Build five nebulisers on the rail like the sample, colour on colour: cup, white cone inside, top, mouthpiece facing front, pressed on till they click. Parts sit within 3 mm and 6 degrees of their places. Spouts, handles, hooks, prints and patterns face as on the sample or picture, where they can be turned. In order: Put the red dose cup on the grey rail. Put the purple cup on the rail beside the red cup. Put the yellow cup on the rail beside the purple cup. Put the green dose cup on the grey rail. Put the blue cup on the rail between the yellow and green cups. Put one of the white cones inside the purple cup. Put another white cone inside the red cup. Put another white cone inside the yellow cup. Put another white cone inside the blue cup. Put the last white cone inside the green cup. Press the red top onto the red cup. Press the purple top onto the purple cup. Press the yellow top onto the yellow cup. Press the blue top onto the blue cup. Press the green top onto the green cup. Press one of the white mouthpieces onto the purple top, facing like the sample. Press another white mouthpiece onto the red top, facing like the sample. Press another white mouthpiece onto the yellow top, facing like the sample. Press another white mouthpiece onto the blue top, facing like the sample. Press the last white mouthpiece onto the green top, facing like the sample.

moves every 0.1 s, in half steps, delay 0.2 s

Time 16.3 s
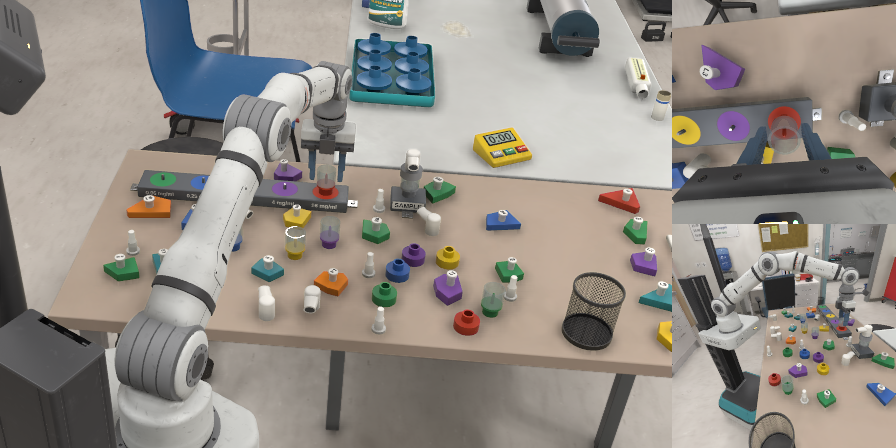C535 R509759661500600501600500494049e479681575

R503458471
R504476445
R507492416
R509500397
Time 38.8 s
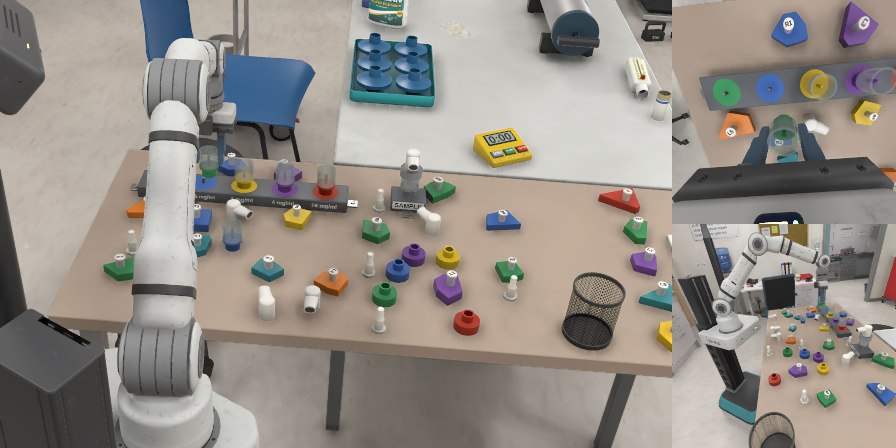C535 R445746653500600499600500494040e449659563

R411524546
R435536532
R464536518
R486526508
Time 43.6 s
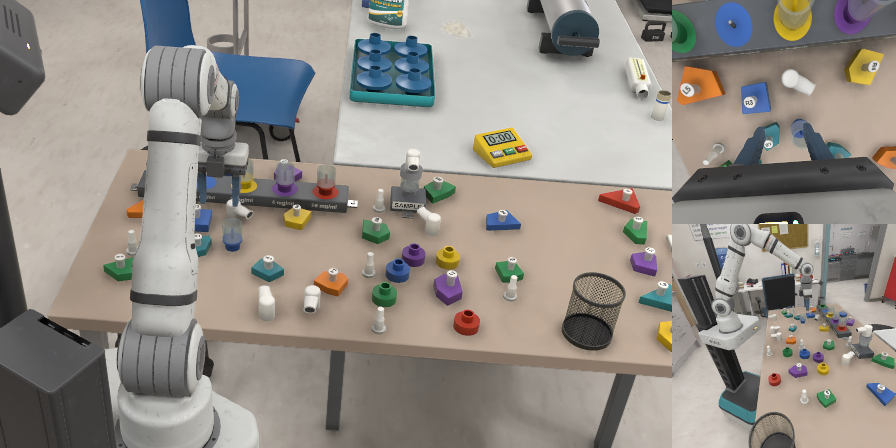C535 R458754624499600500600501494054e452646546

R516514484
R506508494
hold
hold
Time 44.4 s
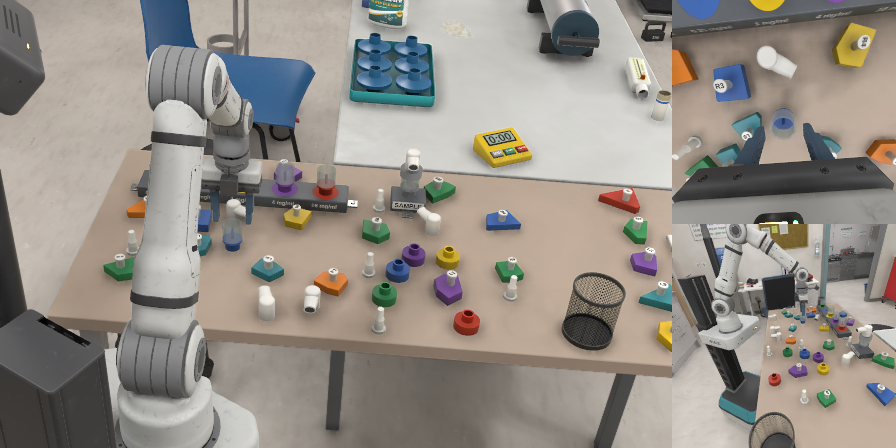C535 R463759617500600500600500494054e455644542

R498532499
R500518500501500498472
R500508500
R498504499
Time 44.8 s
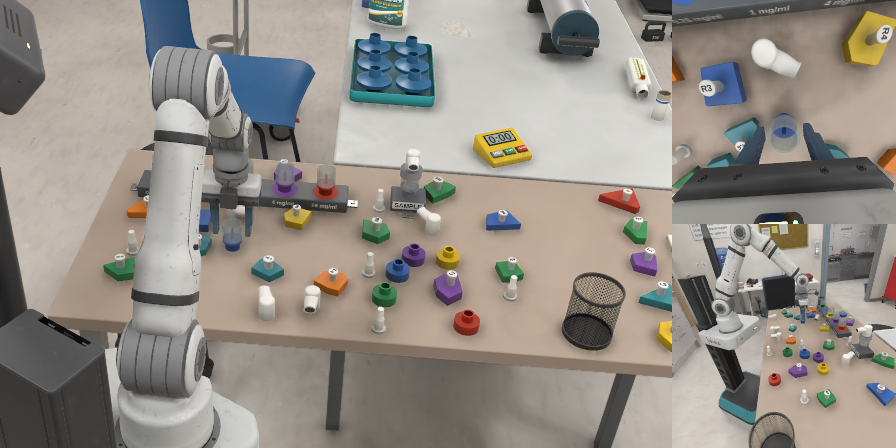C535 R463766617500600500600500494054e455647546

hold
R500502500
hold
hold
R500488500
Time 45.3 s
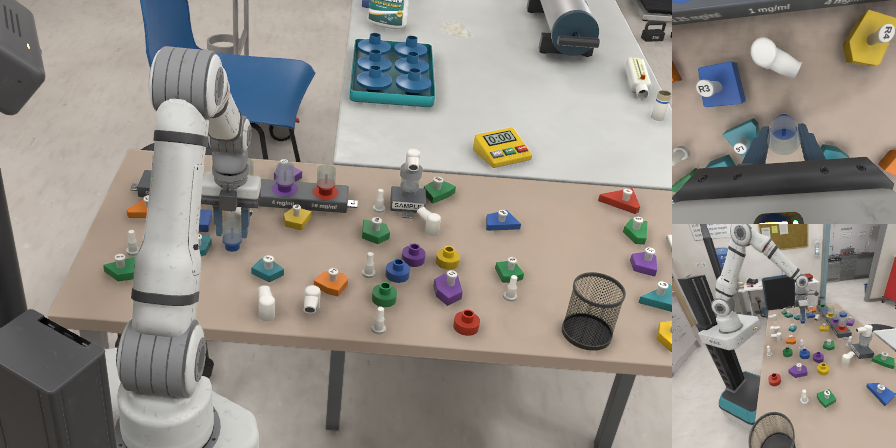C535 R463767617501600500600499494040e455647547

R500470500
R500442500
R500424500
R495428509
R488444525
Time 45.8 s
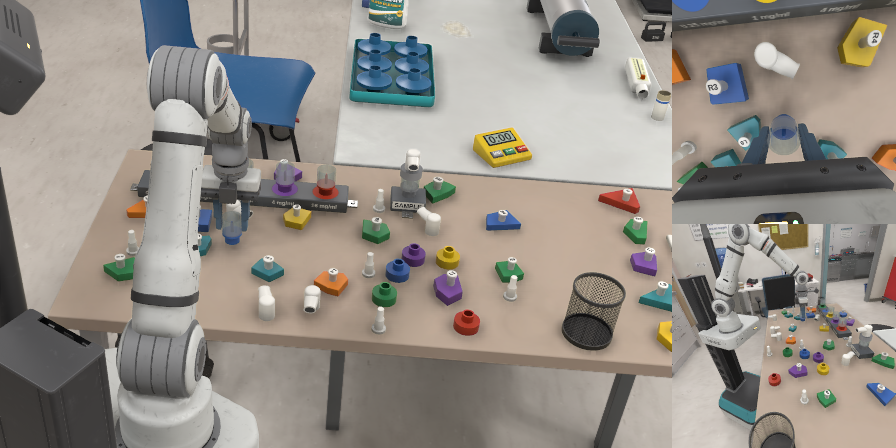C535 R463761617501600500600499494040e455645543

R473464558
R460480590
R452490611
R447494620
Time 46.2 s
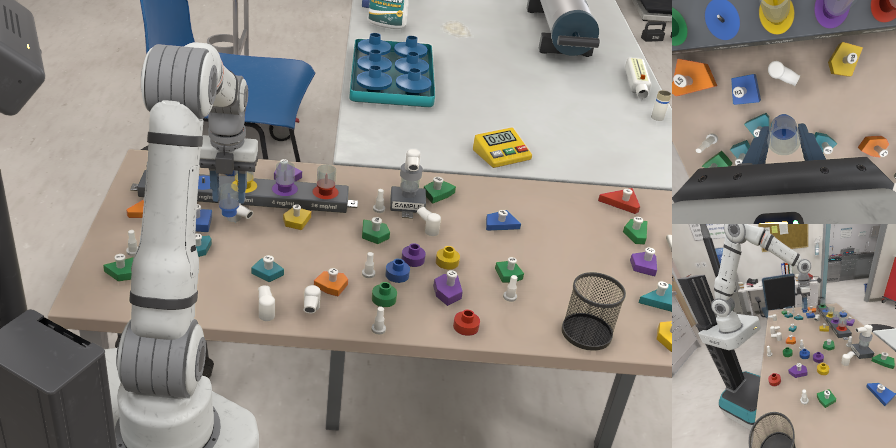C535 R460748623501600500600499494040e453644542

R447498620
R449504616
R457520598
R468534572
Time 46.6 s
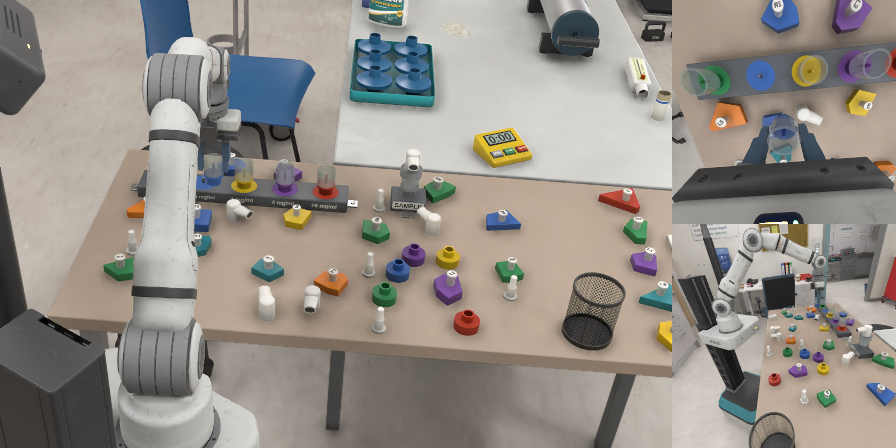C535 R450746648501600499600499494040e450657560

R481536540
R493528517
R500514504
R501504498
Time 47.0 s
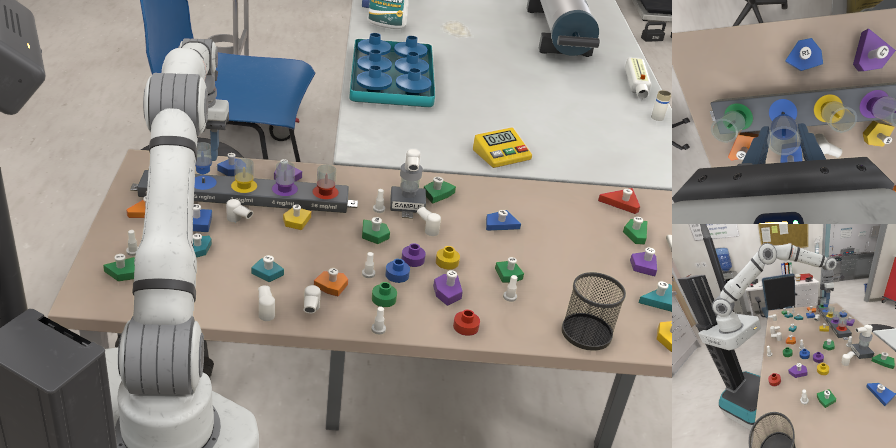C535 R442753664501600500600499494040e446671574

hold
hold
R502506501
R502512501
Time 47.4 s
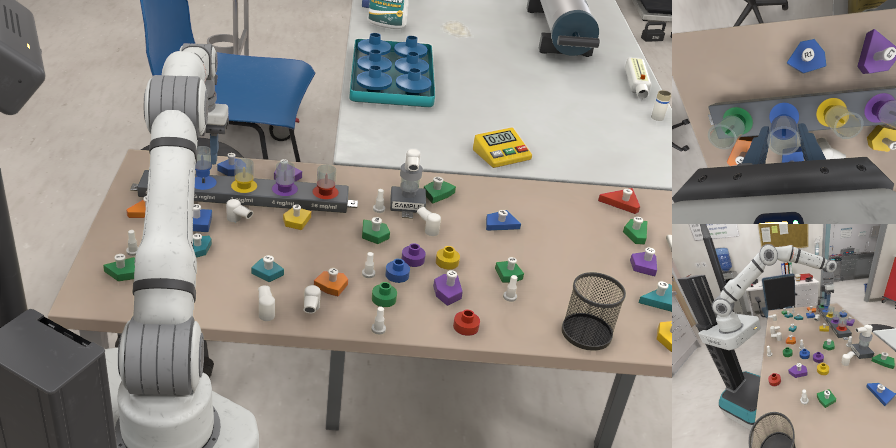C535 R442754665501600500600499494040e446672574

R502516501
R500518500
R500518500
R500518500
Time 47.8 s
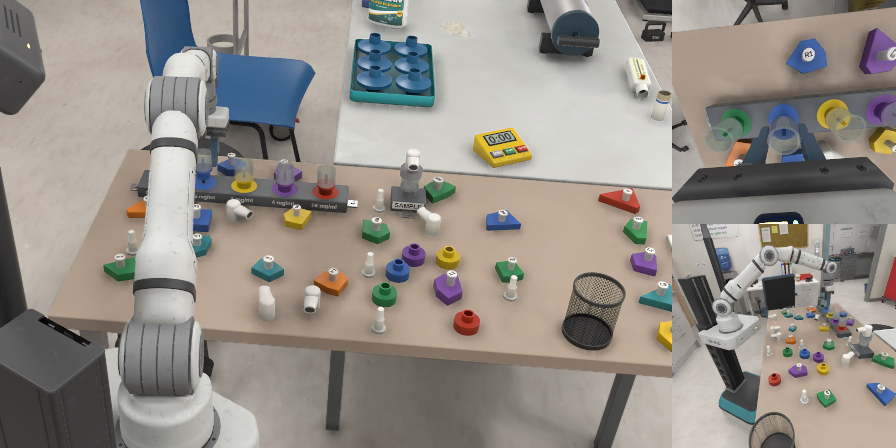C535 R443757665501600500600499494040e446673575

R501520498
R500522500
R500530500
R500538500
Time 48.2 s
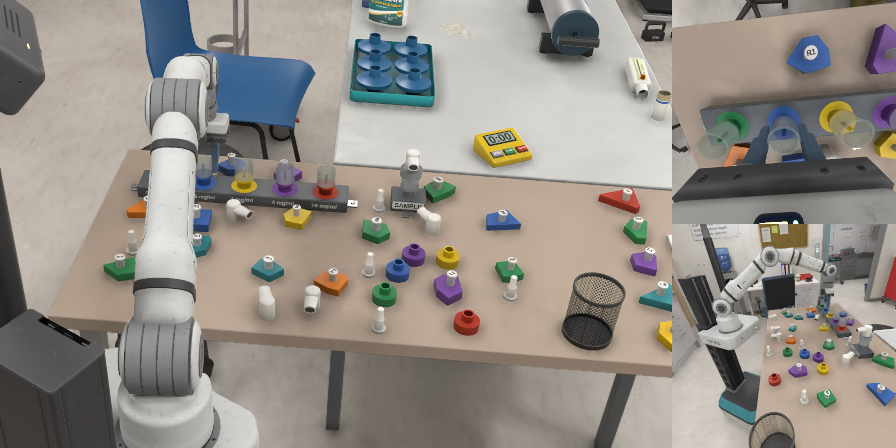C535 R443760665501600500600499494040e446674576

R500540500
hold
hold
R500520500
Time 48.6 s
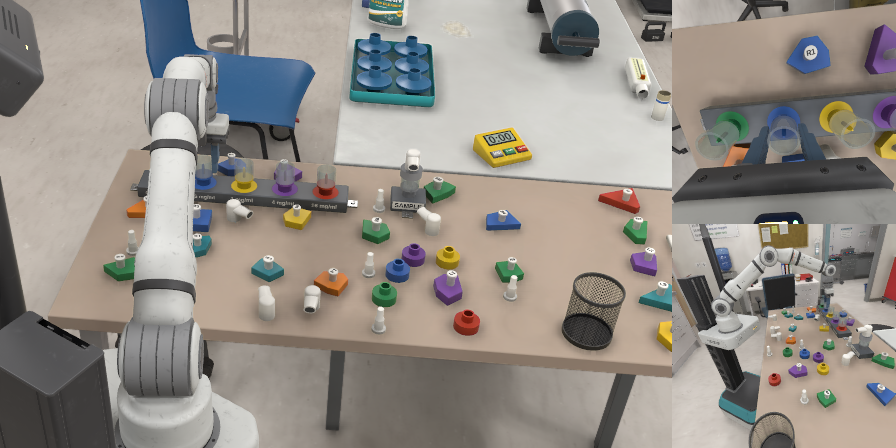C535 R443760665501600502600499494040e446674576

R500504500498500499510
R500500500498500499508
hold
hold
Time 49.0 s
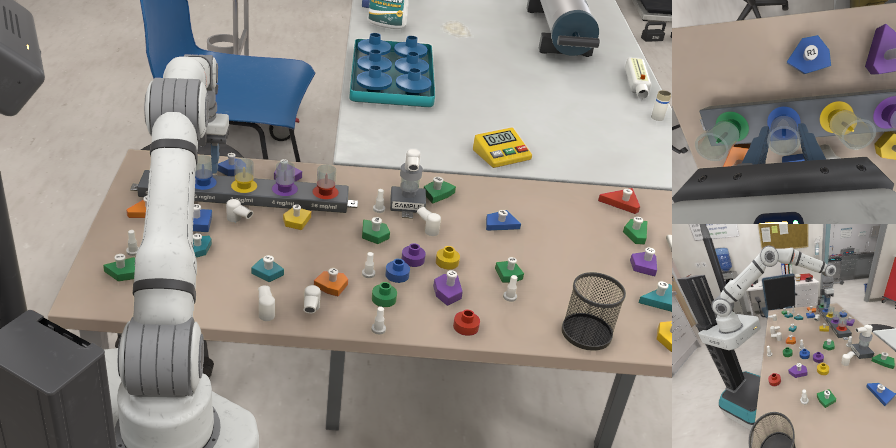C535 R443760665501600501600499494040e446673575

R500498500
hold
hold
hold
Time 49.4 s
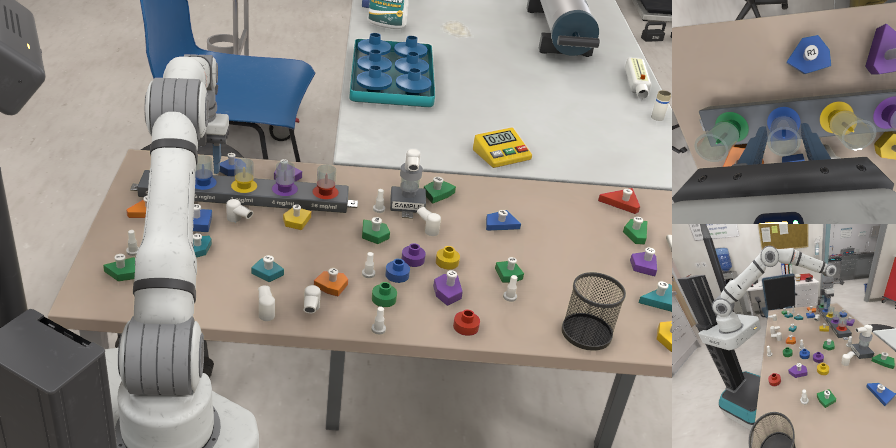C535 R443760665501600500600499494048e446674576

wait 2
R500488500
R501474498
R502456497
R508450493500500500478
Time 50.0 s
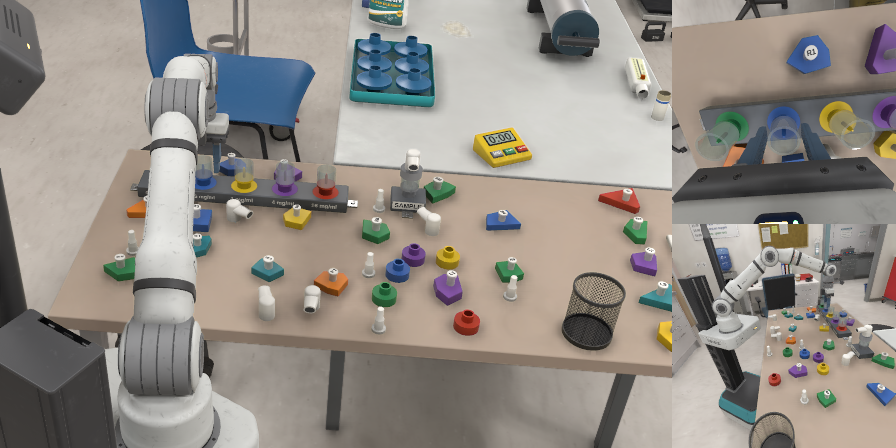C535 R443759665501600500600499494048e446673575

R527462481
R551478465
R575492446
R591498435
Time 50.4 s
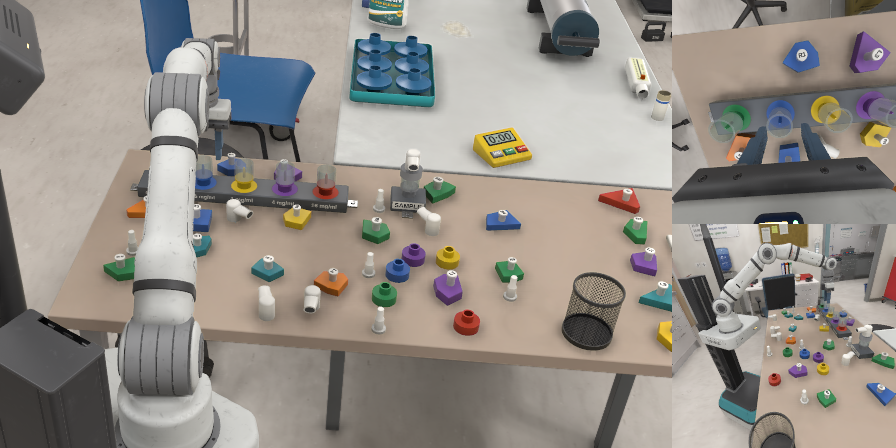C535 R445750663501600501600499494046e448669572

R598504430
R599506428
R599506428
R599506428
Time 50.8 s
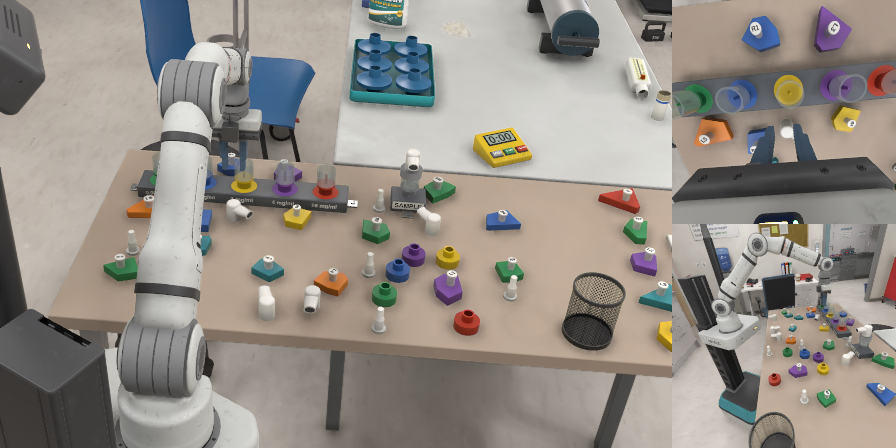C535 R463750650501600501600499494026e456659562

R601506429
R601506429
R599506428
R599506428
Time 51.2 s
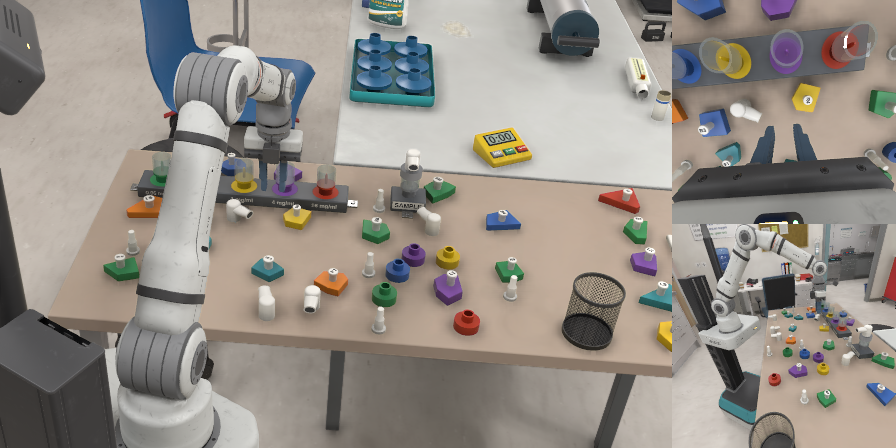C535 R485751634500600501600500494026e464652552

R599506428
R598508430
R597508432
R594508434
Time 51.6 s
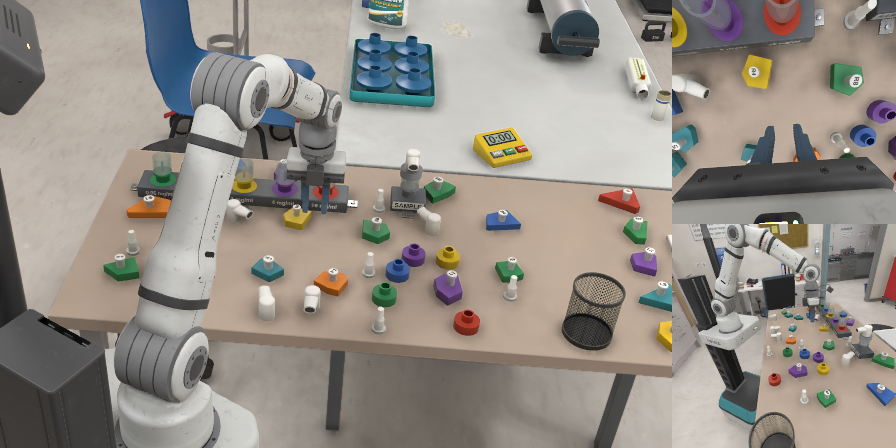C535 R507753618500600501600500494026e472648544

R580510442
R563512455
R538514474498500499500
R521514487
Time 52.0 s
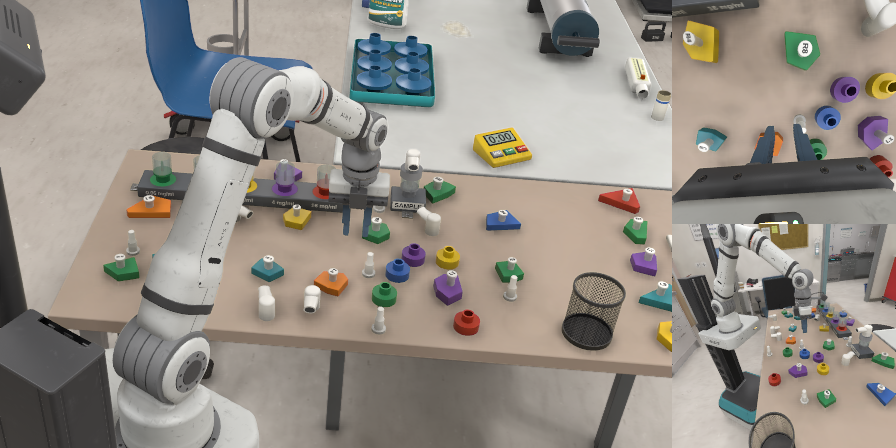C535 R526755604500600501600500494026e480647538

R508510493
hold
hold
R499498502
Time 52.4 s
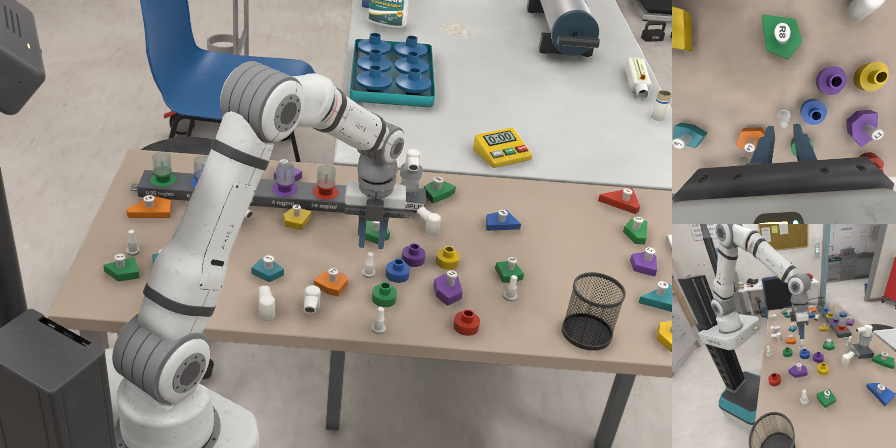C535 R532757600500600500600500494026e483648537

R499500502
R500508500
R500518500
R501528503
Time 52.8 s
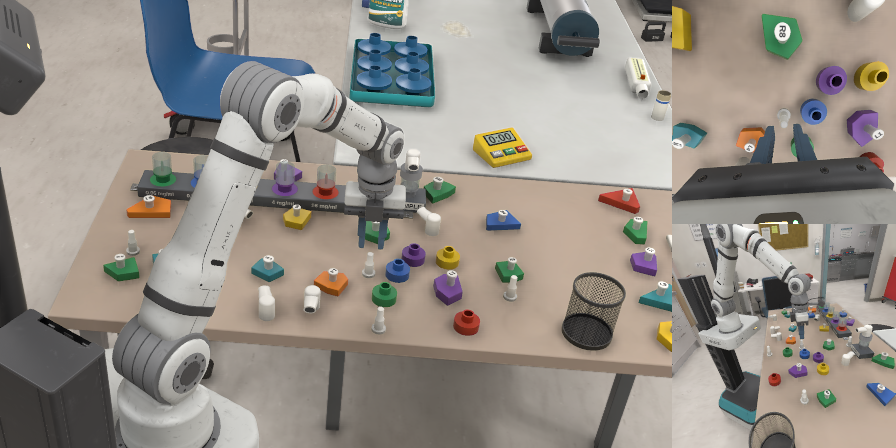C535 R532758600501600500600499494026e483648537

R499534502
R499526502
R500514500500500500474
R500508500
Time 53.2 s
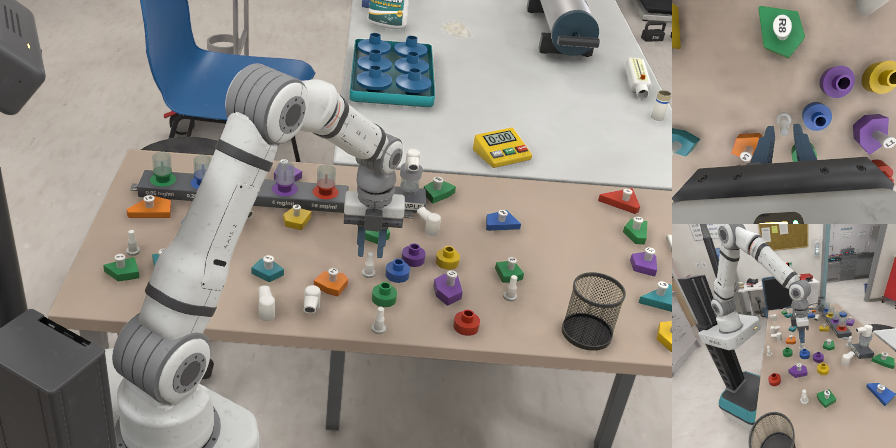C535 R532764600500600500600500494026e485650540

hold
hold
hold
hold
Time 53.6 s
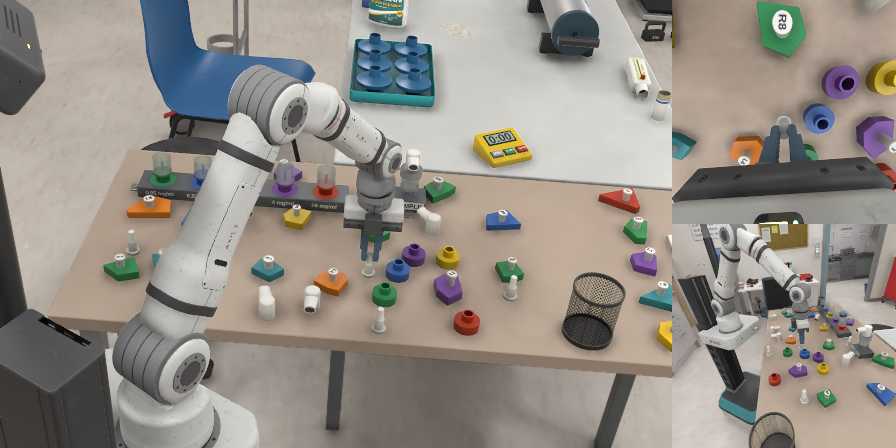C535 R532765600500600500600500494012e486651541

R500488500
R500472500
R499446497
R498428499
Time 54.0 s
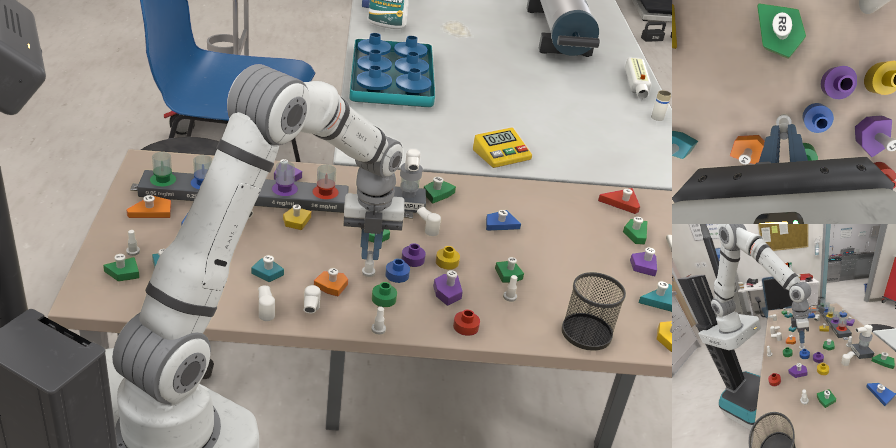C535 R532764600500600500600500494011e485651540

R494428506
R487442518
R470460540
R451472564
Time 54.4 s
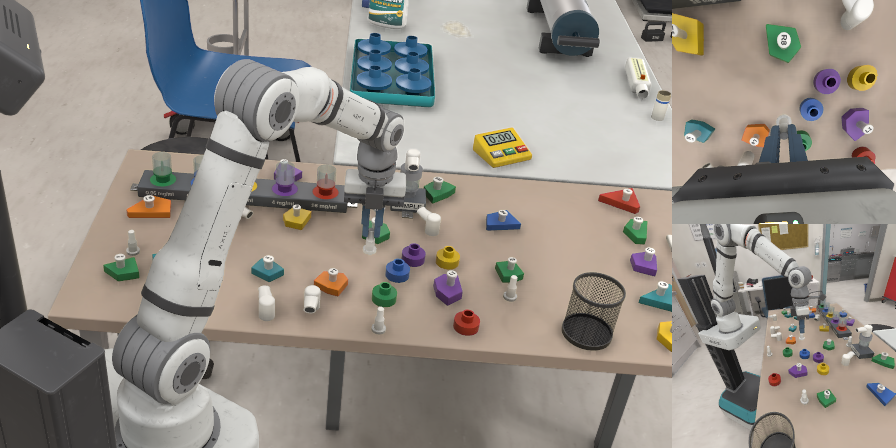C535 R531750601501600500600499494011e482647536

R436482586
R429486598
R425488602
R425488602
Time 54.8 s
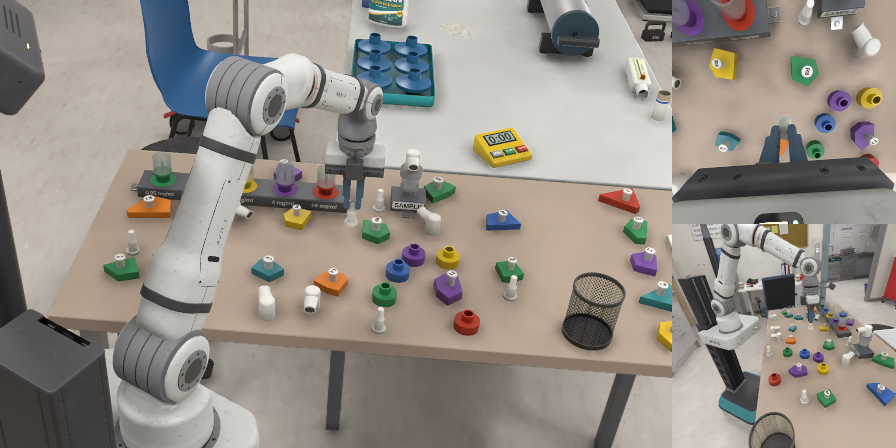C535 R520744616501600500600499494011e478648540

R426488600
R426488600
R427490599
R429490595
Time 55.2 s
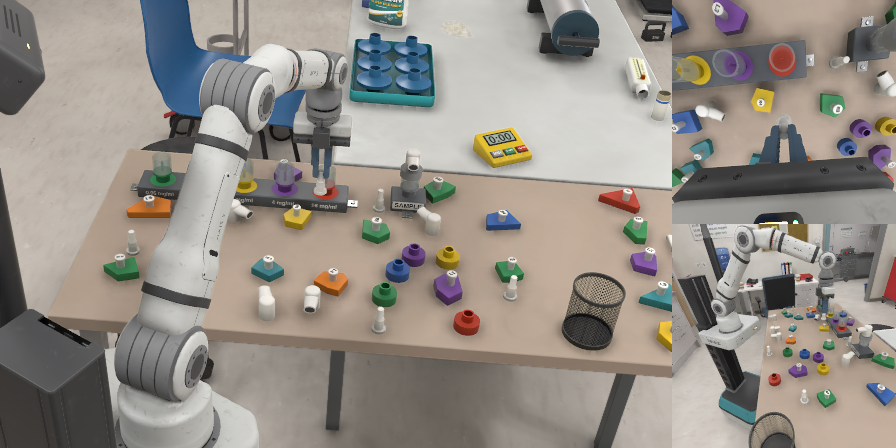C535 R504741639501600499600499494011e473655553

R438496582
R451502564
R470506540
R484510523
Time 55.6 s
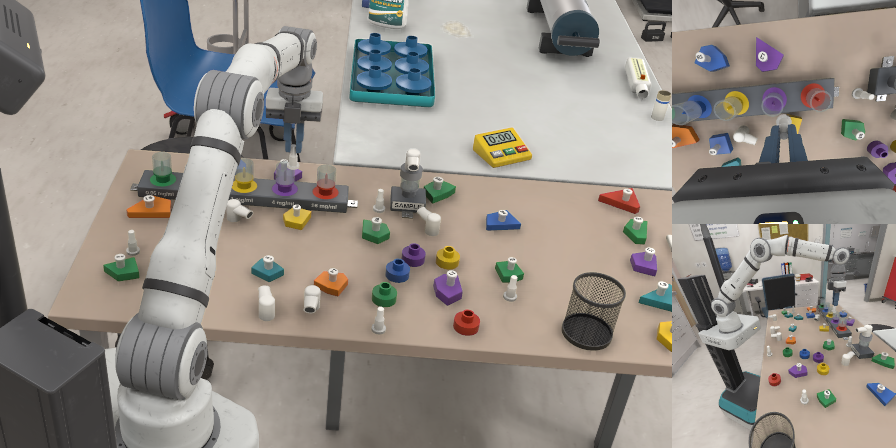C535 R491740656501600499600499494011e468666567

hold
R498502503
hold
hold
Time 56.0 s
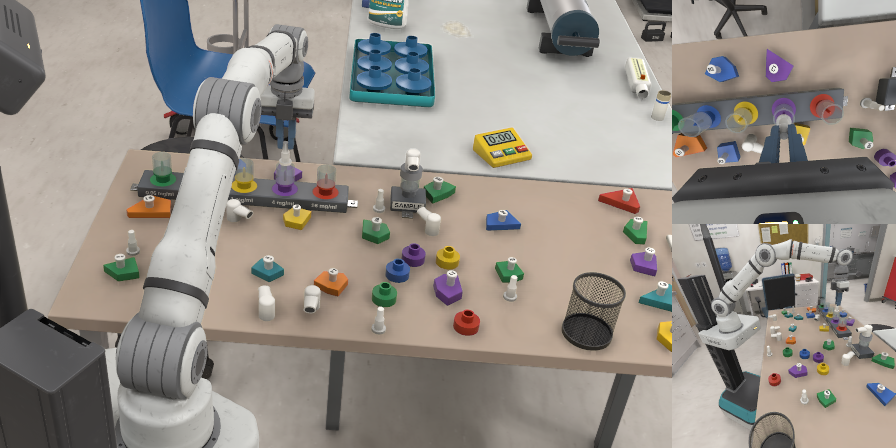C535 R487742663501600500600499494011e467672572

R501506498
R501512498
R501518498
R501524498
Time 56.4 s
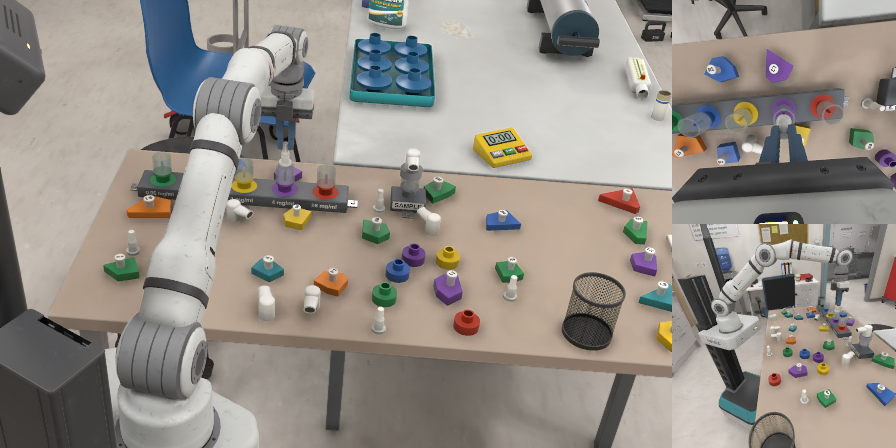C535 R487743663501600500600499494011e467672572

R500528500
R500526500
R500526500
R498526499
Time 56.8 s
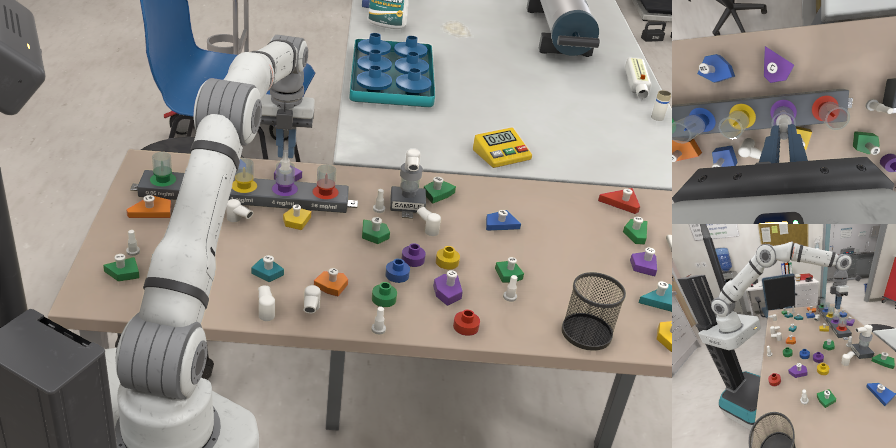C535 R487748663501600500600499494011e467672573

R498520499
R500512500
hold
hold
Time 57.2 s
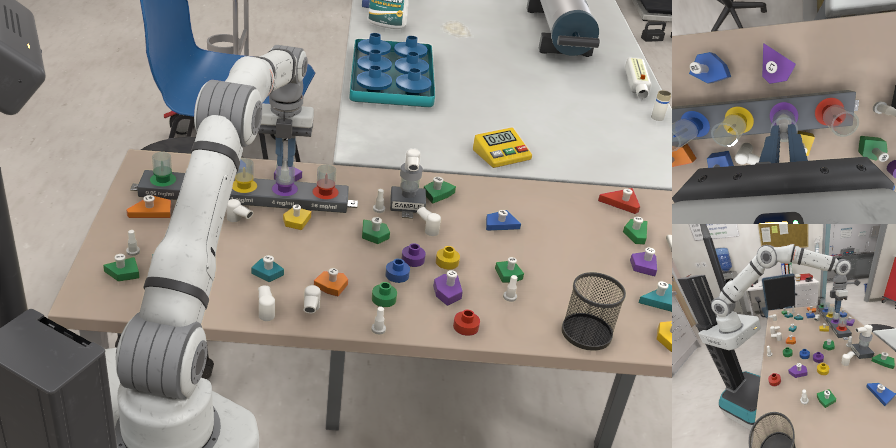C535 R487753663501600500600499494011e467673574

hold
R500502500500500500510
R500502500500500500509
hold
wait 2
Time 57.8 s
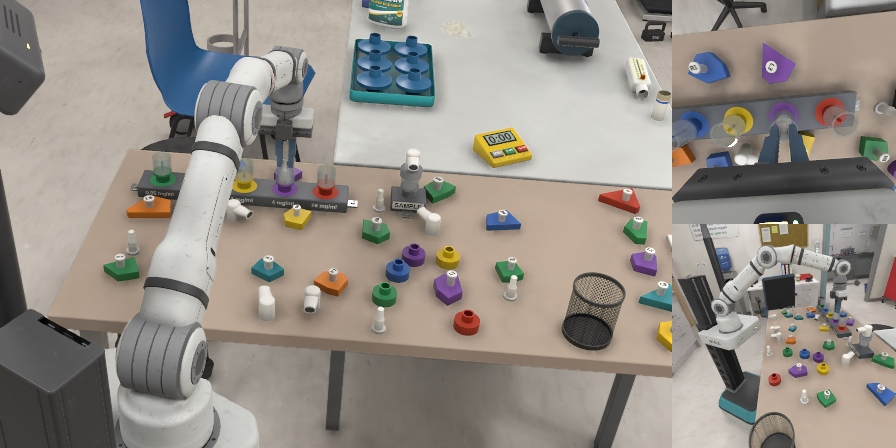C535 R487753663501600500600499494018e467674574

hold
R500498500
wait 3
R500488500
R501476498
R511468497
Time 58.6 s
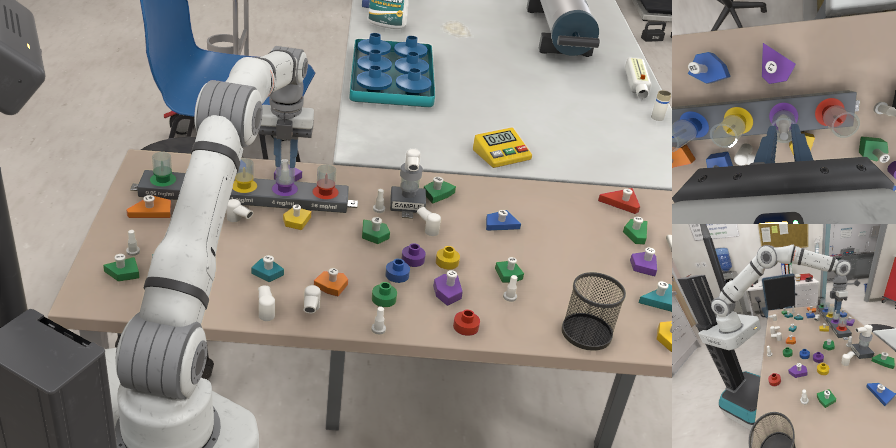C535 R487753663501600500600499494020e467674574

R524468498500498500506
R551480495500486500500
R576496493500472500500
R594506490500458500500
